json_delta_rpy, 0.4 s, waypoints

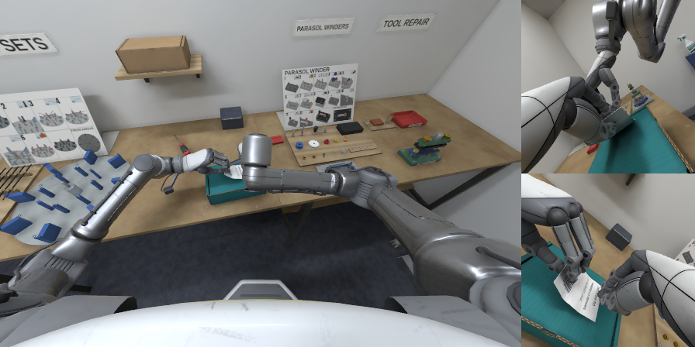R 563 57 115, 6 2 -100, 97 24 7, 0, tips 18 49 133, 26 56 136, 6 52 134, -11 56 132. L 547 133 115, 20 -67 -72, -20 69 -70, 0, tips 18 -46 133, 24 -59 134, 6 -58 134, -11 -54 131. Base. Head 0 52. Camera 130 1 622, 62 0 -79, 0 -100 0

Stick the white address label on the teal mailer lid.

{"right": {"position": {"x": -9.3, "y": 35.2, "z": -34.9}, "rotation": {"roll": 0.1, "pitch": -0.1, "yaw": 0.0}, "thumb": {"thumb_x": 0.0, "thumb_y": -1.7, "thumb_z": 0.0}, "index": {"index_x": -0.6, "index_y": -0.8, "index_z": -0.5}, "middle": {"middle_x": 0.7, "middle_y": 2.5, "middle_z": 1.0}, "ring": {"ring_x": 0.0, "ring_y": 0.4, "ring_z": 0.0}}, "left": {"position": {"x": -2.0, "y": 7.5, "z": -26.4}, "rotation": {"roll": 0.1, "pitch": 0.1, "yaw": -0.1}, "thumb": {"thumb_x": -4.0, "thumb_y": -7.3, "thumb_z": -2.0}, "index": {"index_x": -0.7, "index_y": 5.1, "index_z": -2.0}, "middle": {"middle_x": -0.2, "middle_y": 3.1, "middle_z": -1.5}, "ring": {"ring_x": 0.0, "ring_y": 0.3, "ring_z": 0.0}}, "base": {"forward": -0.1, "left": -0.1, "turn_left": 0.0}}
